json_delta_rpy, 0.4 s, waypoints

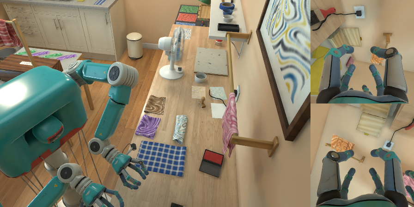R 547 -73 1214, 95 0 -31, 11 94 34, 54, tips 0 -34 123, 34 0 123, 0 34 123, -33 0 123. L 548 76 1218, 95 1 -31, 21 71 67, 54, tips 0 34 123, 34 0 123, 0 -34 123, -34 0 123. Base. Camera 835 -230 2011, -42 59 -69, 82 57 -1

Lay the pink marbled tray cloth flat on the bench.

{"right": {"position": {"x": 1.0, "y": -0.7, "z": -0.5}, "rotation": {"roll": 0.0, "pitch": 0.1, "yaw": 0.0}, "index": {"index_x": -0.6, "index_y": 0.0, "index_z": -0.1}, "middle": {"middle_x": 0.0, "middle_y": -0.3, "middle_z": -0.1}, "ring": {"ring_x": -0.1, "ring_y": 0.0, "ring_z": -0.1}}, "left": {"position": {"x": 0.9, "y": -0.2, "z": -0.3}, "rotation": {"roll": 0.0, "pitch": 0.1, "yaw": 0.0}, "thumb": {"thumb_x": 0.0, "thumb_y": 0.1, "thumb_z": 0.0}, "index": {"index_x": 0.1, "index_y": 0.0, "index_z": -0.1}, "middle": {"middle_x": 0.0, "middle_y": -0.1, "middle_z": -0.1}, "ring": {"ring_x": -0.1, "ring_y": 0.0, "ring_z": -0.1}}, "base": {"forward": 5.3, "left": -8.4, "turn_left": 11.5}}
